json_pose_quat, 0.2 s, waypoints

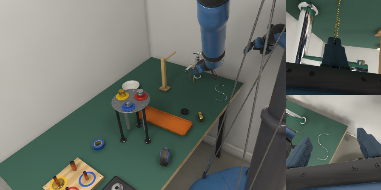R 392 -236 1025, 64 -4 -77, -30 -93 -20, 94. L 606 14 846, 71 24 -66, -32 95 0, 2. Camera -608 603 1686, 79 -15 -60, -26 -96 -11
{"right": {"position": [0.392, -0.236, 1.025], "rotation": [0.043, -0.923, 0.178, -0.339], "gripper": 0.094}, "left": {"position": [0.606, 0.014, 0.846], "rotation": [0.409, -0.150, 0.898, 0.067], "gripper": 0.002}}

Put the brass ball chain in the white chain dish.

{"right": {"position": [0.392, -0.236, 1.026]}, "left": {"position": [0.597, 0.011, 0.858], "rotation": [0.410, -0.150, 0.897, 0.067], "gripper": 0.000}}
